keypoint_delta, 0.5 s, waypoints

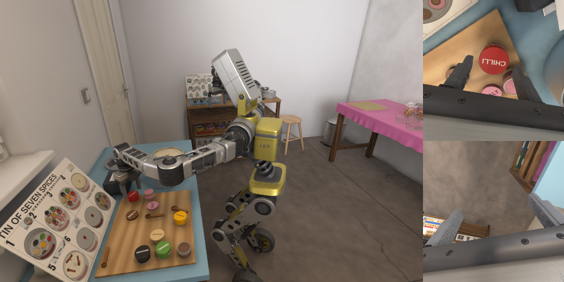R 27 430 1467, 0 100 0, -81 0 -59, 110. L -387 637 821, 0 100 0, 56 0 83, 66. Base. Camera 1508, -2 43 90, 100 4 0

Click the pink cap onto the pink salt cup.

R500500500 L578478467
